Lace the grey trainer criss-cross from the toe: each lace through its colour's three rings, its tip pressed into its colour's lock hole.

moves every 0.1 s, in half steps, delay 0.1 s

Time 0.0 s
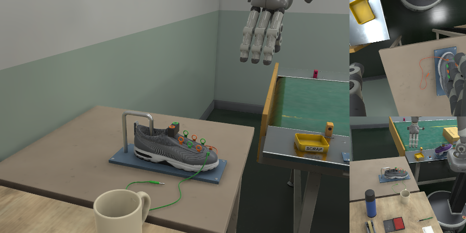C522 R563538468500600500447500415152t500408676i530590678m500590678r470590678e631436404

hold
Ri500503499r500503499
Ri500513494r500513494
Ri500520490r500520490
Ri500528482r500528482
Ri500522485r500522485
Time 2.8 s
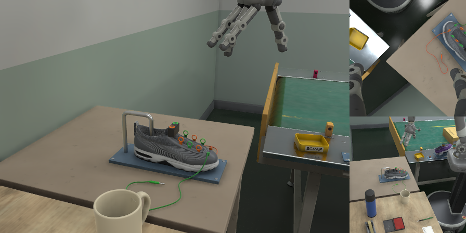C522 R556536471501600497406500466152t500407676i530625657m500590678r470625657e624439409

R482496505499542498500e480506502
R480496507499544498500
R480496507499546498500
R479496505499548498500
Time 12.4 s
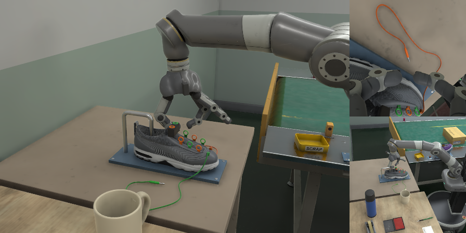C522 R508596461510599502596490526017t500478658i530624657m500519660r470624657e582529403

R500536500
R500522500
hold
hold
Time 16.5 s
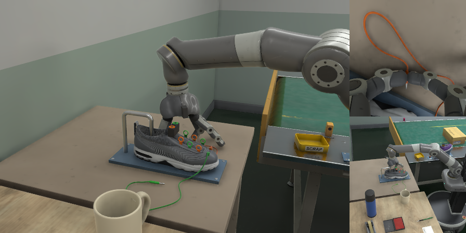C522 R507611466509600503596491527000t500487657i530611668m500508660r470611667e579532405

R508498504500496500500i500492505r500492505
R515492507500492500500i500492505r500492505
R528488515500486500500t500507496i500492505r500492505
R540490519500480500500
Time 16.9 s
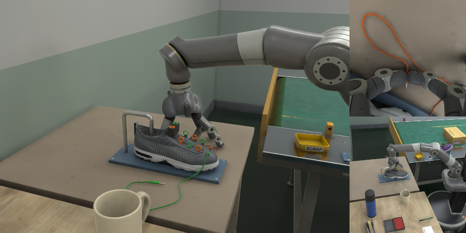C522 R511610468509600503594491533000t500487657i530602673m500508660r470601673e582530405

R554494525500472500500
R563494531500466500500
R565498533500466500500
R558502530499470498500
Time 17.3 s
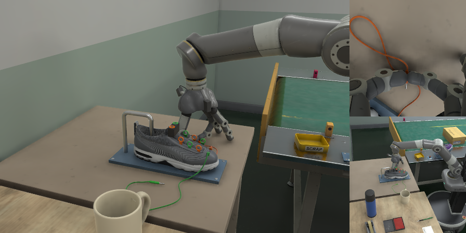C522 R523609474507600505584491554000t500487657i530599675m500508660r470599675e590522406

R545504522500476497500
R533506516502484499500
R519506509500490500500
R509506506
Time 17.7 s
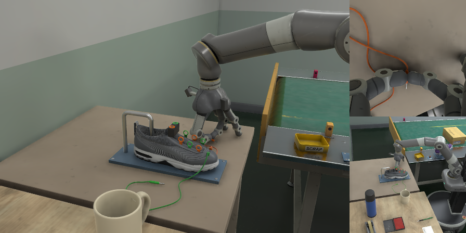C522 R531610478507600506575491565000t500487658i530598675m500508660r470598675e595519406

R502506503
hold
hold
hold
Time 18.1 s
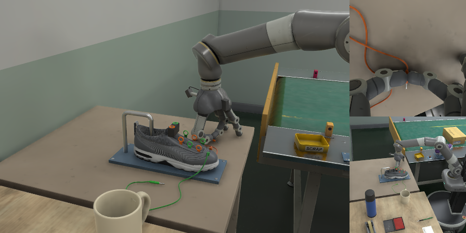C522 R531611478508599507575489565000t500487658i530598676m500508660r470598676e594519406

R500500500500500500500
hold
hold
hold
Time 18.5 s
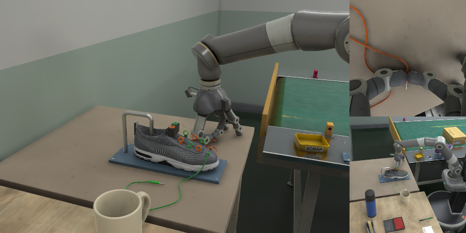C522 R531611478509599507575489565000t500487658i530598676m500508660r470598676e594519406

hold
Rt500505497m500493496r500500499
Rt500501499m500498499r500499500
Rt500499500m500501500r500501500
Rt500497500m500502500r500500501
Rt500496500m500504500
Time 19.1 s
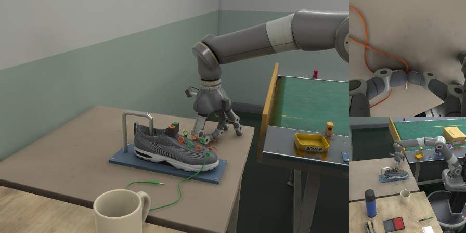C522 R531611478508599507575489565000t500486657i530598676m500509660r470599675e594519406

Rt500495500i500502499m500506500r500501499
Rt500494500i500512493m500508500r500515491
Ri500515491m500507500r500517489
Ri500521485r500516489
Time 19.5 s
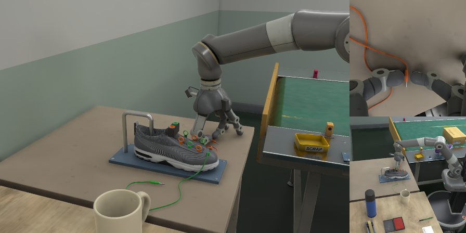C522 R531611478508599507575489565012t500481658i530607671m500516660r470610669e594519406

Ri500516487
Ri500512491
R501496502498494501500r500515488
R502492503497486502500i500503498
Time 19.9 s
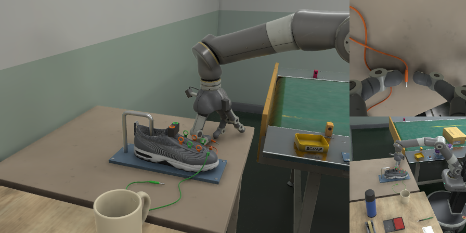C522 R531610478508599506574490567016t500479657i530624658m500519660r470613666e595519406

R502488503496472501500i500501499
R500486500496454501500r500505496
R498488501496438501500r500503497
R500490503493426500500r500501499
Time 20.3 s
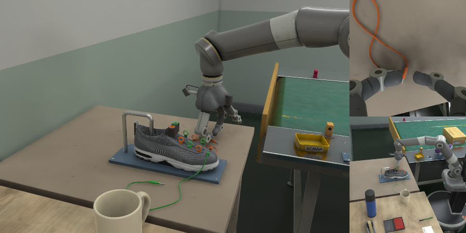C522 R531608478505600505548493587016t500479657i530624657m500519660r470624658e598518408

R500492503493418500500
R500494503494414502500
R501494502494412502500
R500494503494412502500
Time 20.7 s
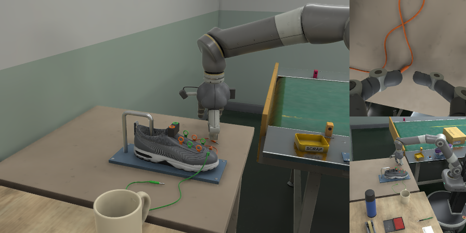C522 R531606479502600503485498599016t500479657i530624657m500519660r470625657e601517412

R498494501495412503500
R498494501496412505500
R500496503496414505500
R500496503497414507500
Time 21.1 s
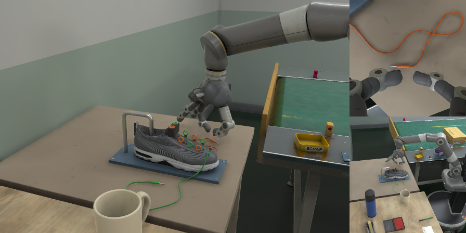C522 R531605479498600500427499568016t500479657i530625657m500519660r470625657e605516416

R500494503499412506500
R500492503500412507500
R500494503500414507500
R501496502502416506500
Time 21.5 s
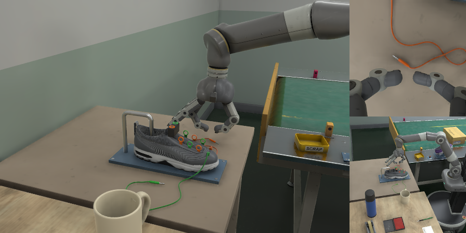C522 R530604480494600497400495508016t500479657i530625657m500519660r470625657e609516420

R500496503503422508500
R500496503503430508500
R500496503502444506500
R500496500501460504500
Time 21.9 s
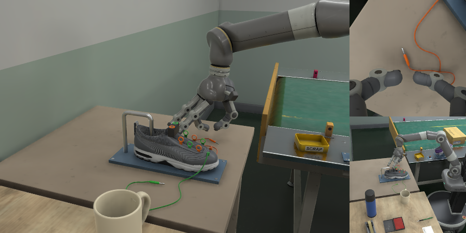C522 R530603480491600495409490460016t500479657i530625657m500519660r470625657e611516422

R500498500501480502500
hold
R500500500500500500500
hold
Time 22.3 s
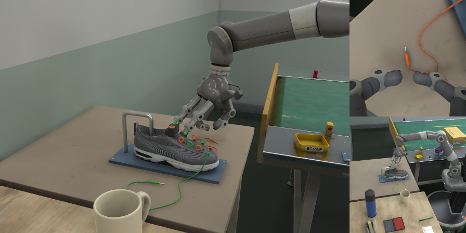C522 R530603480491599494415489448016t500479657i530625657m500519660r470625657e612516423

hold
R499512496500500500500t500504500m500496500
R500524493500498500500t500502500i500499501m500497499r500499501
R499530491502496499500t500503500i500501500m500497500r500499500
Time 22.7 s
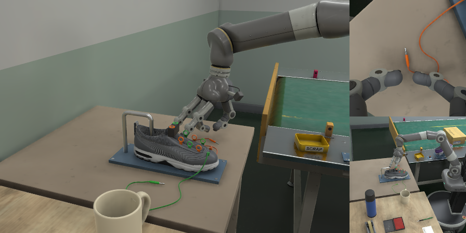C522 R530605479491599494416489447012t500481657i530624657m500516660r470625657e612516423

R500528493502496499500i500499501m500497499r500499501
R501524494t500504498i500494505m500493497r500496504
R500518497t500499500i500499501m500499500r500501499
R500514497t500503499i500501499m500496499r500498502
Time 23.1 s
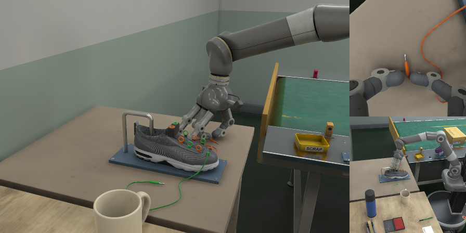C522 R530611478492600495417490446005t500483657i530618663m500512658r470622659e611516423

R500510500t500500501i500505496m500503502r500503497
Ri500504496r500502498
hold
Rt500499502i500502498r500503497
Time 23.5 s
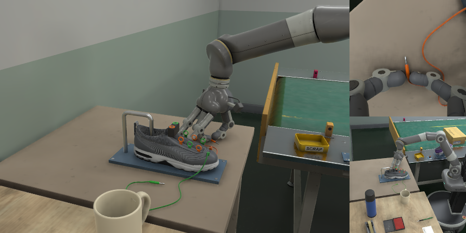C522 R530612478492600495417490446006t500484657i530624658m500514660r470622660e611517423

hold
Rt500503502m500496500r500503497
Rt500504501m500495500r500503497
hold
R499504498t500504501m500495500
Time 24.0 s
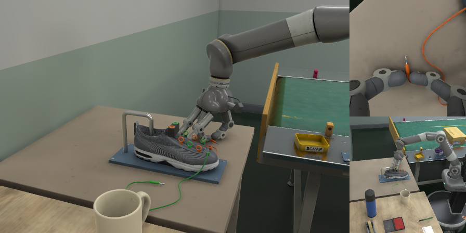C522 R530612478492600495417490446001t500487657i530625657m500511660r470621660e611517423

Rt500503501
Rt500504497i500497503m500490494r500502498
Rt500510492i500493506m500480486r500499501
Rt500516488i500493506m500473479r500495504
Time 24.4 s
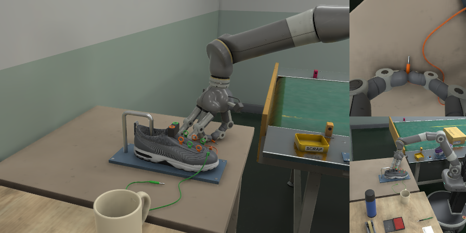C522 R530611478492600495417490446000t500488658i530624658m500509660r470620661e611517423

Ri500492506m500474480r500493505
R499502498t500517488i500492506m500473480r500492506
R501490494500502500500i500492506r500492506
R503474490503504500500i500492505r500492505
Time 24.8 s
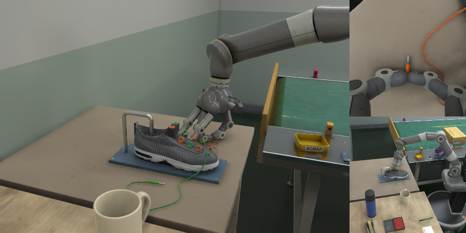C522 R530611478492600495416490446000t500488657i530614665m500509660r470612667e612516423

R508456480505506504500i500492505r500495503
R513442469506510505500i500492505r500498501
R516430457510514508500t500517488i500492505r500496502
R519424447511516509500i500492504r500495503
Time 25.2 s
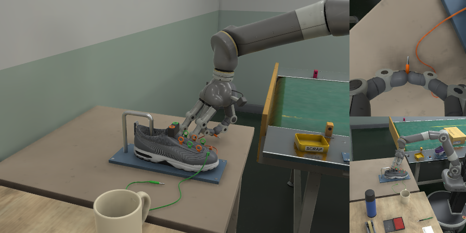C522 R532601473488599500414490451000t500488657i530605671m500509660r470606671e619509413

R522428441512518511500
R524438437512520511500i500496502r500496502
R526454428515524514500i500496502
R526470426515526519500
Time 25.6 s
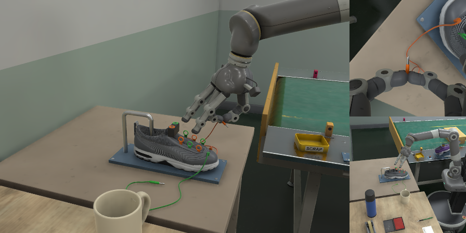C522 R537586460480597512408486463000t500488657i530598675m500509660r470601674e634501394

R518486429515528521500r500498501
R507496437517530525500
R487502450517530525500
R472502463516530526500
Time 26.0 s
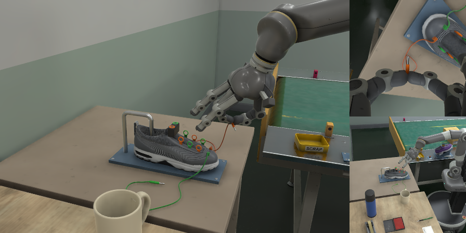C522 R540584445468590531406473481000t500488657i530595676m500509660r470599675e647499379

R459502480512526528500
R452502487512524528500
R452506490510520525500
R452512490508516521500
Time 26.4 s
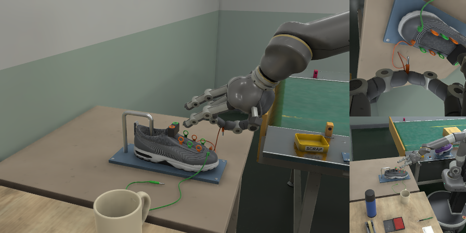C522 R530584441459579546411456496000t500488657i530595676m500509660r470598675e646499378

R457516491507512517500
R465516492504508512500
R474516494502504506500
R482514495
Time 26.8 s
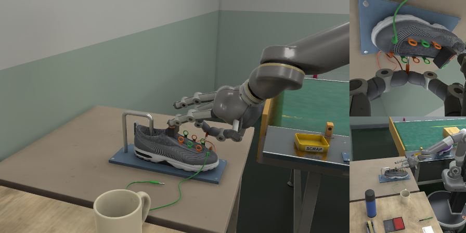C522 R521587439455572552416446501000t500488657i530595676m500509660r470598675e641499382

R490510497
hold
hold
hold
